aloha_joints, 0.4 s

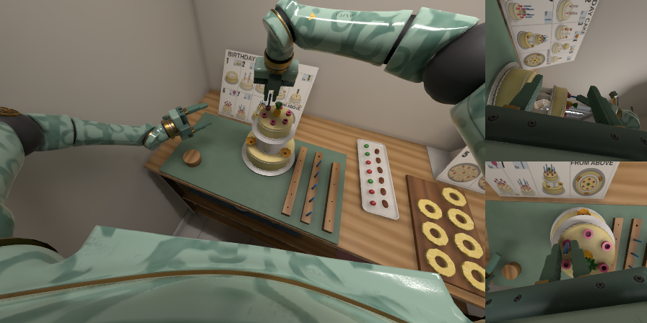R joints 102 8 -100 69 -120 91 -145, 580 -23 285, 26 1 -97, -1 -100 -1, 16. L joints 78 50 -121 80 -102 -54 120, 569 206 195, 63 -78 1, 0 1 100, 72. Torso joints 412. Base. Camera 112 9 615, 53 7 -84, 12 -99 0
[1.358, 0.864, -2.110, 1.399, -1.779, -0.946, 2.091, 0.66, 1.774, 0.141, -1.749, 1.199, -2.087, 1.595, -2.531, 0.15, 0.412, 0.000, 0.000, 0.000]

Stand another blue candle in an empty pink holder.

[1.358, 0.865, -2.110, 1.400, -1.778, -0.946, 2.089, 0.66, 1.831, 0.154, -1.742, 1.207, -2.058, 1.638, -2.565, 0.15, 0.412, 0.000, 0.000, 0.000]
